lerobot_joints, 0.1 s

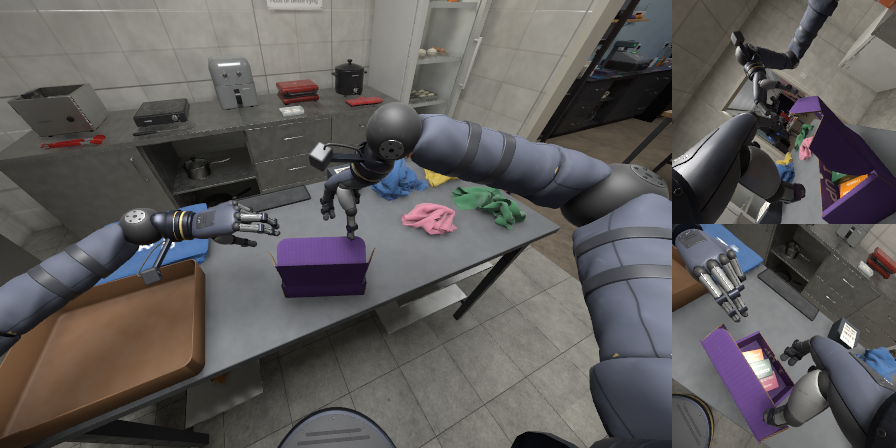R joints 94 34 -78 112 82 -80 55, 472 -34 1089, -22 4 -97, 88 45 -18, 73, tips 15 3 124, 23 90 126, 6 91 125, -10 40 66, -21 39 60. L joints 47 62 -52 104 146 -49 -95, 492 141 1037, 28 -66 -69, 14 74 -65, 73, tips 15 -3 124, 24 -91 126, 6 -90 125, -10 -40 66, -22 -39 59. Torso joints 703. Base. Camera 132 -5 1418, 72 -5 -70, -7 -100 0
{"right_j1.pos": 94.0, "right_j2.pos": 34.5, "right_j3.pos": -77.7, "right_j4.pos": 112.1, "right_j5.pos": 81.8, "right_j6.pos": -80.2, "right_j7.pos": 54.8, "right_grip.pos": 76, "right_thumb_x.pos": 14.7, "right_thumb_y.pos": 2.5, "right_thumb_z.pos": 124.5, "right_index_x.pos": 23.3, "right_index_y.pos": 90.4, "right_index_z.pos": 125.6, "right_middle_x.pos": 6.0, "right_middle_y.pos": 91.0, "right_middle_z.pos": 125.4, "right_ring_x.pos": -9.8, "right_ring_y.pos": 40.1, "right_ring_z.pos": 65.7, "right_little_x.pos": -21.5, "right_little_y.pos": 39.0, "right_little_z.pos": 59.6, "left_j1.pos": 47.0, "left_j2.pos": 62.2, "left_j3.pos": -51.8, "left_j4.pos": 104.0, "left_j5.pos": 146.3, "left_j6.pos": -48.5, "left_j7.pos": -95.4, "left_grip.pos": 76, "left_thumb_x.pos": 15.4, "left_thumb_y.pos": -2.9, "left_thumb_z.pos": 124.5, "left_index_x.pos": 23.7, "left_index_y.pos": -90.9, "left_index_z.pos": 125.6, "left_middle_x.pos": 6.0, "left_middle_y.pos": -90.5, "left_middle_z.pos": 125.2, "left_ring_x.pos": -9.8, "left_ring_y.pos": -40.2, "left_ring_z.pos": 65.5, "left_little_x.pos": -21.7, "left_little_y.pos": -38.8, "left_little_z.pos": 59.1, "t1.pos": 703.4, "forward.pos": 0.0, "left.pos": 0.0, "turn_left.pos": 0.0}

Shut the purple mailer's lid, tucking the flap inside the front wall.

{"right_j1.pos": 91.8, "right_j2.pos": 39.7, "right_j3.pos": -76.6, "right_j4.pos": 118.2, "right_j5.pos": 77.4, "right_j6.pos": -74.2, "right_j7.pos": 50.4, "right_grip.pos": 76, "right_thumb_x.pos": 14.7, "right_thumb_y.pos": 3.0, "right_thumb_z.pos": 123.9, "right_index_x.pos": 23.2, "right_index_y.pos": 90.6, "right_index_z.pos": 125.6, "right_middle_x.pos": 6.1, "right_middle_y.pos": 91.2, "right_middle_z.pos": 125.4, "right_ring_x.pos": -9.8, "right_ring_y.pos": 40.2, "right_ring_z.pos": 65.8, "right_little_x.pos": -21.3, "right_little_y.pos": 39.0, "right_little_z.pos": 59.6, "left_j1.pos": 34.3, "left_j2.pos": 63.6, "left_j3.pos": -39.3, "left_j4.pos": 110.9, "left_j5.pos": 148.9, "left_j6.pos": -44.7, "left_j7.pos": -102.0, "left_grip.pos": 76, "left_thumb_x.pos": 15.5, "left_thumb_y.pos": -3.0, "left_thumb_z.pos": 124.5, "left_index_x.pos": 24.4, "left_index_y.pos": -90.8, "left_index_z.pos": 125.6, "left_middle_x.pos": 5.9, "left_middle_y.pos": -90.4, "left_middle_z.pos": 125.1, "left_ring_x.pos": -9.9, "left_ring_y.pos": -41.0, "left_ring_z.pos": 66.0, "left_little_x.pos": -21.5, "left_little_y.pos": -38.8, "left_little_z.pos": 59.2, "t1.pos": 703.2, "forward.pos": 0.0, "left.pos": 0.0, "turn_left.pos": 0.0}
